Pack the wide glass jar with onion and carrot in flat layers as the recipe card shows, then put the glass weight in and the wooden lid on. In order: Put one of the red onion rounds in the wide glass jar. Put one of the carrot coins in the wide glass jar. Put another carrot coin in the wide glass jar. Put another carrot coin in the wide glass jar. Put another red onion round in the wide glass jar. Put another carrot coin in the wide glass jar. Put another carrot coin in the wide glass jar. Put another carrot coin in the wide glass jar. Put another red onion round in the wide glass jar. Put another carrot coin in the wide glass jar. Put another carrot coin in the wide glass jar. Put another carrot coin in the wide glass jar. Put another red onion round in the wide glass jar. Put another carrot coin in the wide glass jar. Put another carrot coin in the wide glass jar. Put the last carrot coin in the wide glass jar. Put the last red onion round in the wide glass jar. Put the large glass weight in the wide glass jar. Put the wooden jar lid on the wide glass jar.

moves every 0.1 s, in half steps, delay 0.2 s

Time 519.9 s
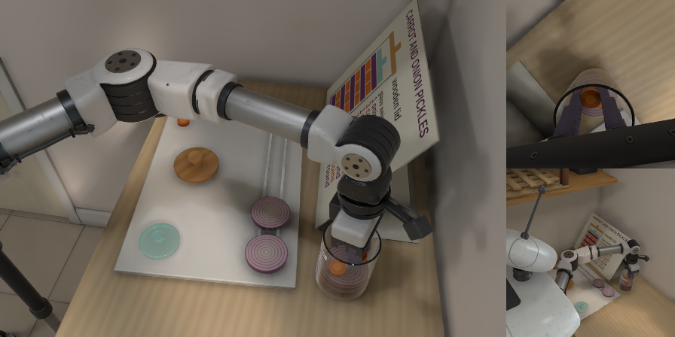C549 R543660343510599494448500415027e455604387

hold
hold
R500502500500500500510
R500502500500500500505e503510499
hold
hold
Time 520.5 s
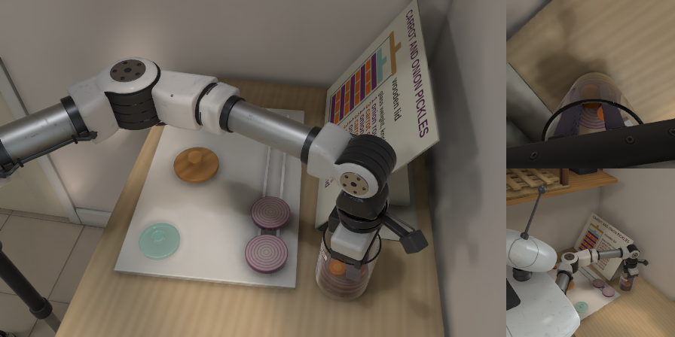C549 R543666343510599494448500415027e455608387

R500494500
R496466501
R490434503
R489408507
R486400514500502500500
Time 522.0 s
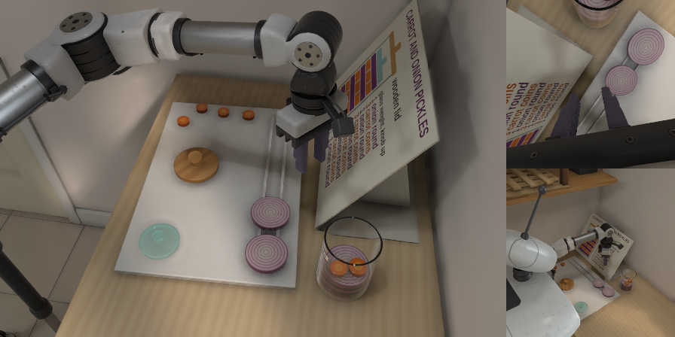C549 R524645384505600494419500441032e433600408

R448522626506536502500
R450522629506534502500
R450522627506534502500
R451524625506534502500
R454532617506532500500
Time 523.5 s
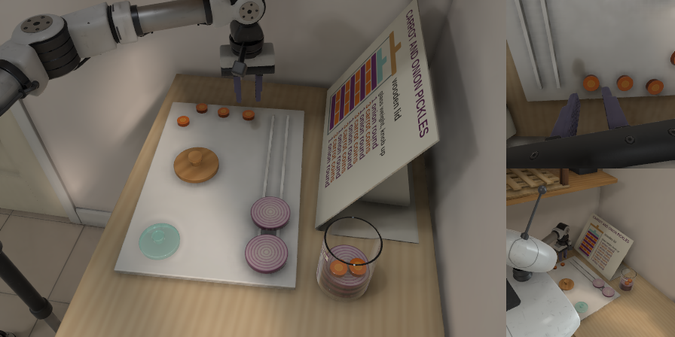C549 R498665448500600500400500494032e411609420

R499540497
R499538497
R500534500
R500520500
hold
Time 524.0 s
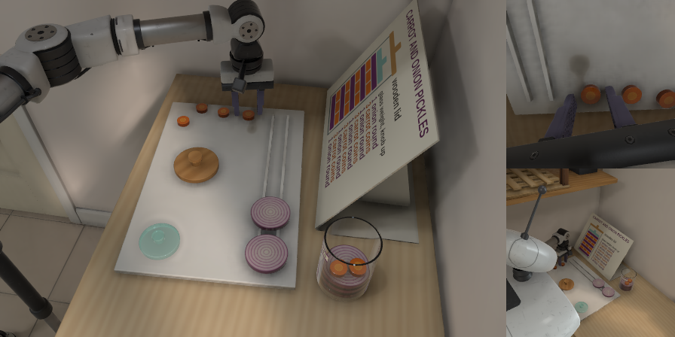C549 R497674447499600500400499494042e410613420

hold
hold
R500500500501500498476
hold
hold
hold
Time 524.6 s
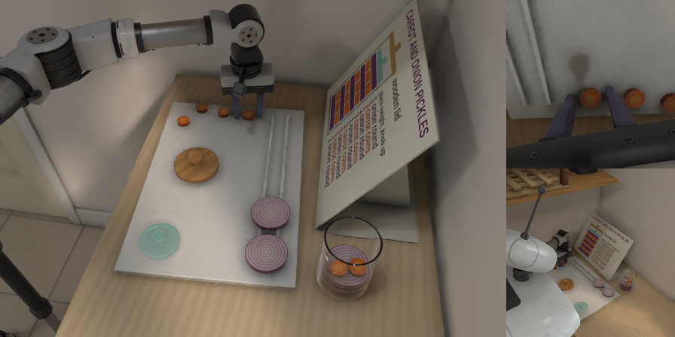C549 R497676447500600500400500494042e410614420

hold
hold
R500482500
R500450500
R505422485
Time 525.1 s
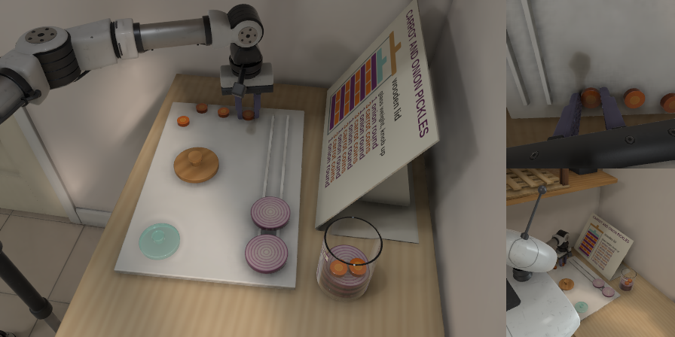C549 R497676447500600500400500494027e410614421

R514410460
R530422428502502501500
R543448398504504501500
R549470382504504501500
R550476378504504501500e545490480
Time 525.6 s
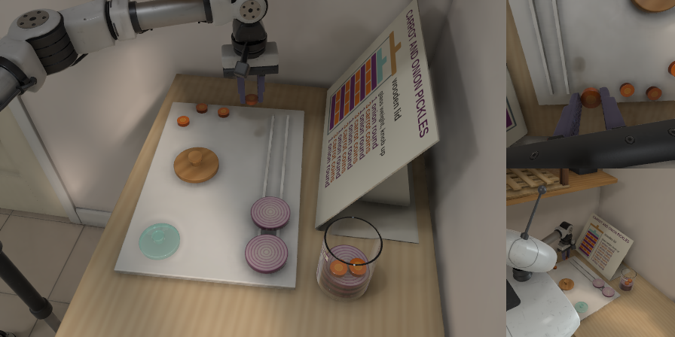C549 R501658440501600501400501494027e411605420

R550476378504504501500
R550478378504504499500
R550478378504504499500
R550476378504504499500
R550476378504504499500
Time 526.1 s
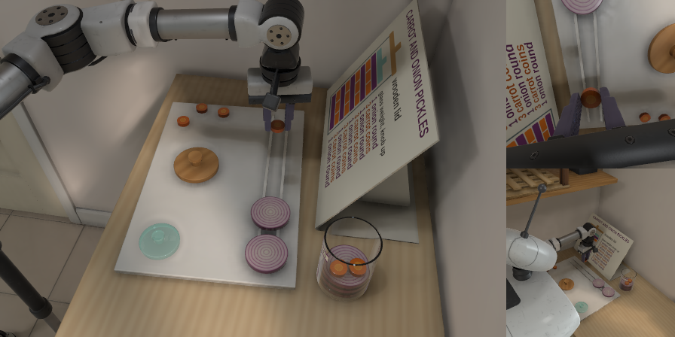C549 R514650408500600506400500497027e423601414

R550476378504504499500
R550476378504504499500
R549480382504504499500
R547488387
R547496394
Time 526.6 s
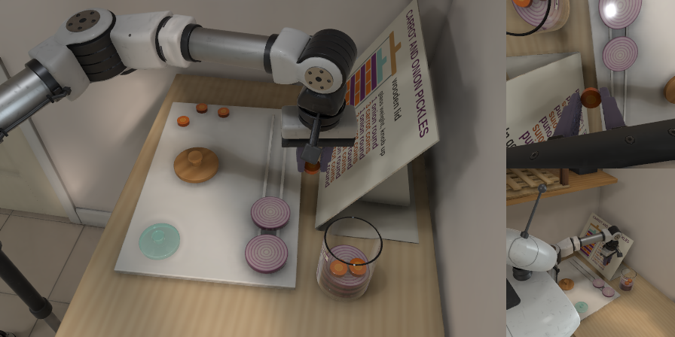C549 R529644373500599511400500501027e445595397

R539502408
R530506428
R519506454
hold
R501500496
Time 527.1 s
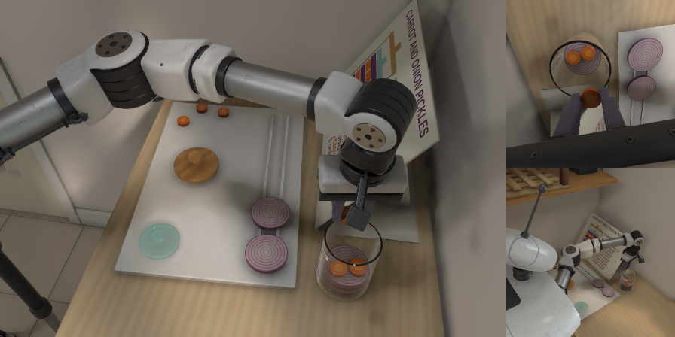C549 R538643351500599512400500502027e456594383

hold
R500500500
R502516501
R501544503
R502570505
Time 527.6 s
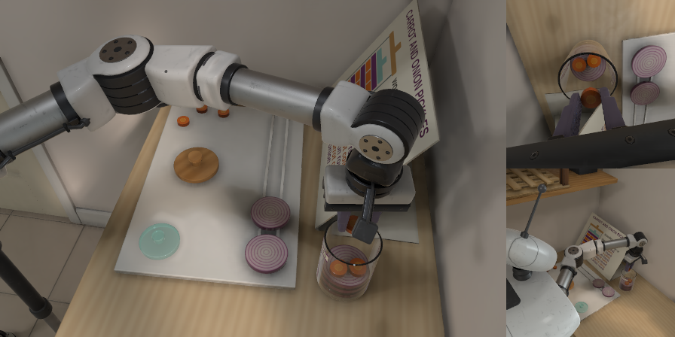C549 R539644348501599512400500502027e457595381

R502580507
R500578506e501544509
R501568504e502542505
R501548503
R501522503
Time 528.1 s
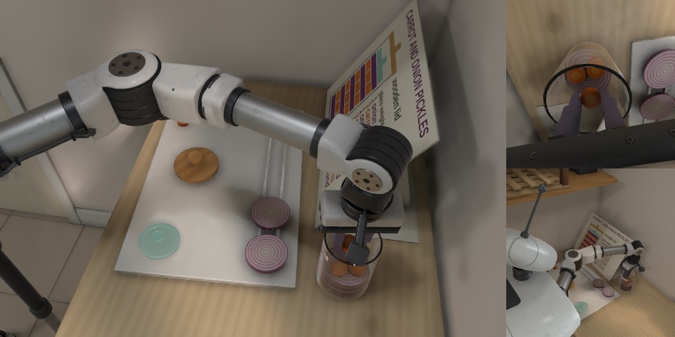C549 R539660349500599512400500502027e457603383

hold
hold
R500502500500500500510
R500502500502500501505
hold
hold
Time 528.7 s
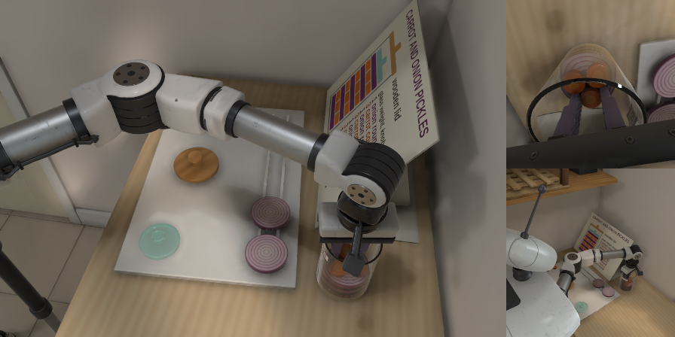C549 R539666350501599512400500502027e457607384

hold
hold
R499482497
R499450496
R499420491
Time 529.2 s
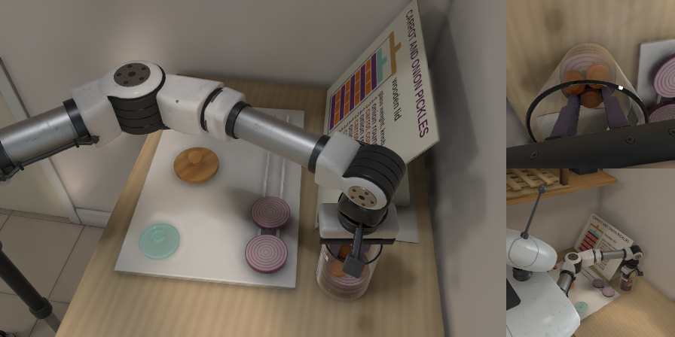C549 R539666350500599513400500502032e458607383

R498400489
R486404503497492501500
R465426528496478501500
R442458554492464499500
R427488567490452499500
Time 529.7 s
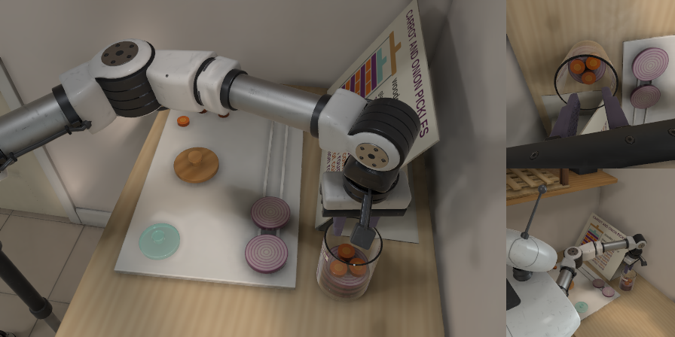C549 R538645349500599511400500498032e457597382

R421512573490446499500
R420526573488446498500
R426536569490454499500
R435548562492466499500
R451550546496478501500
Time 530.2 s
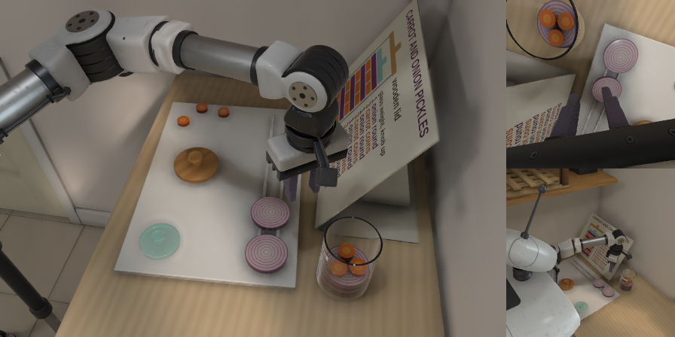C549 R519644367500600503410501456032e439596402

R468544531e462534529
R481530517500498500500e479526516
Re492508506
R499506502
hold
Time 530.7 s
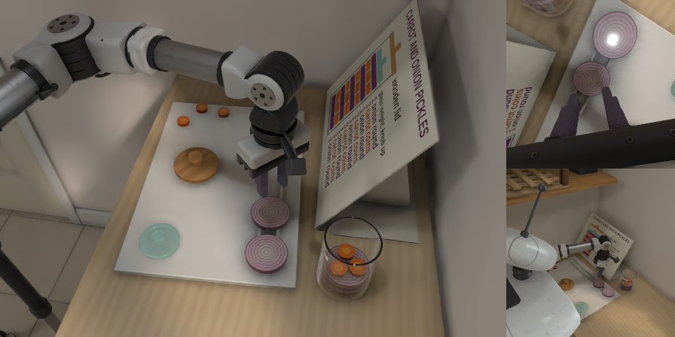C549 R509654376500600500417500444032e426604413

R500498500
hold
hold
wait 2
R498510499500500500540
R498520499500500500540
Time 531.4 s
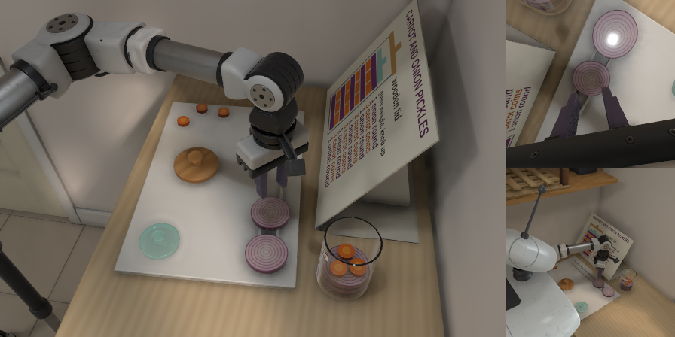C549 R509654376500600500417500445032e426604413

R500526500500500500540
R500526500500500500540
R500526500500500500540
R500526500500500500527
R500526500
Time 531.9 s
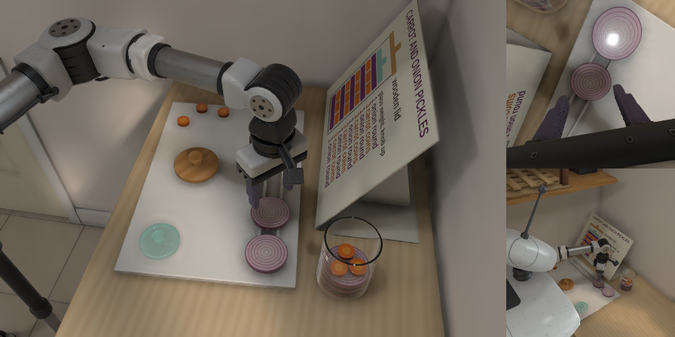C549 R509660376500600500417500445070e426606413

R500526500
R499526502
R499526502
R500524500
R500524500
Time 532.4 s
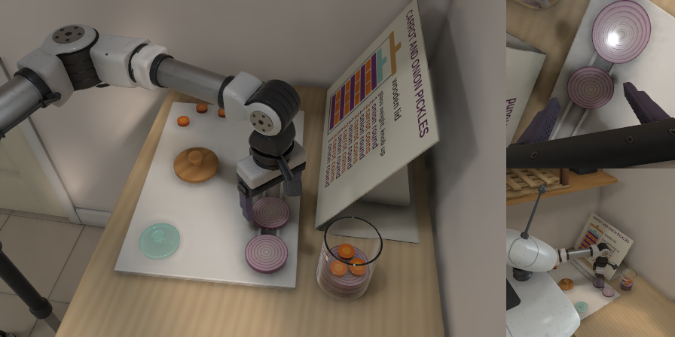C549 R509667376500600500417500445090e425609414

R500530500
R500532500
R500522500
hold
hold
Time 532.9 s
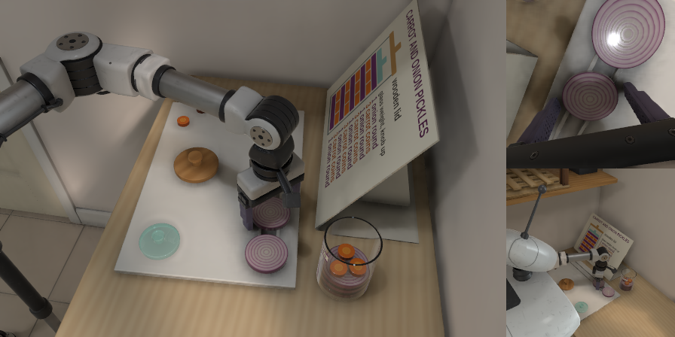C549 R509674376500600500417500445090e425613414

hold
R500500500500500500476
hold
hold
hold
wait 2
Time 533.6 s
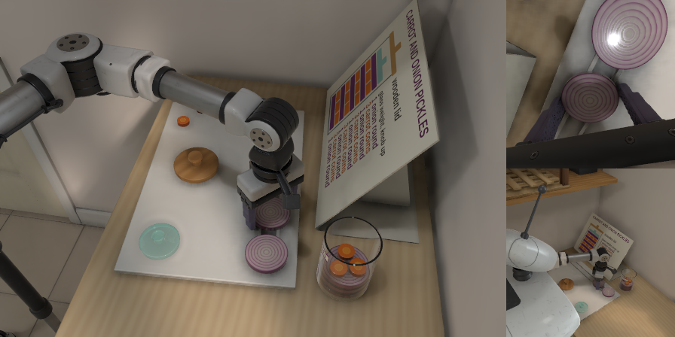C549 R509674376500600500417500445074e425613414

R500482500
R500452500
R501424498500494500500
R501410496500482500500
R504418495500464500500
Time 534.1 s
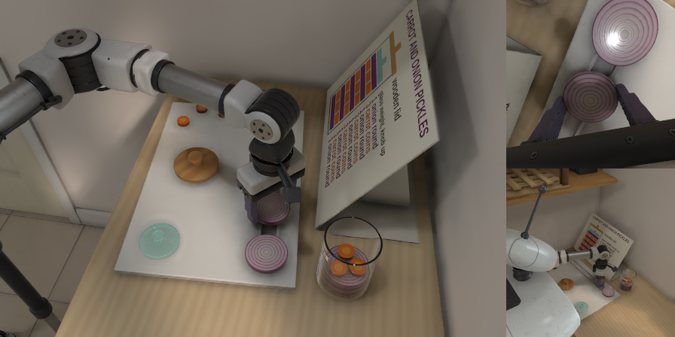C549 R509668376500600500417500444070e425611414

R507440492500448500500e512476491
R508460490499440502500e512484491
R508474490500436500500
R507480492500436500500
R508484490498436499500
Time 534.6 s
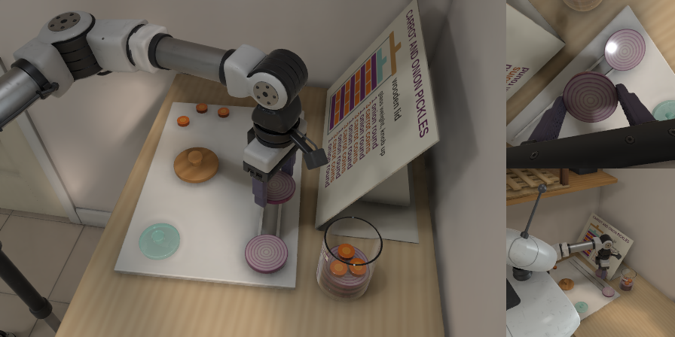C549 R510651374500600500446500416070e427602412

R508486490498436499500
R508486490500436500500
R510486491500436500500
R510486491500436500500
R508486490500436500500
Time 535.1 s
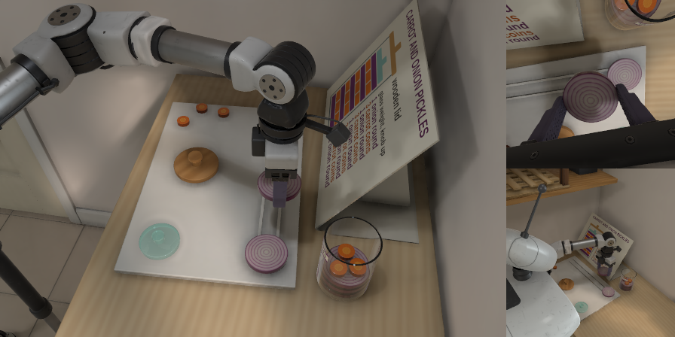C549 R513647371500600500507500400070e430597410

R508486488500436500500
R512486485499434497500
R517486483499434497500
R522488474500436500500e527492478
R532490463499438502500
